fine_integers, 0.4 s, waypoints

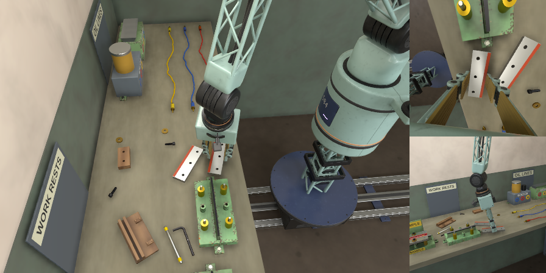R 609 188 35, -6 -20 -98, 96 -29 0, 45. Base. Camera 718 784 849, -7 -64 -77, -100 10 0
60860,18802,3451,24074,17959,-2621,4542,0,0,0

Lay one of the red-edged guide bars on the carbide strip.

61190,20015,9478,25896,15437,-1864,3350,16,9,0
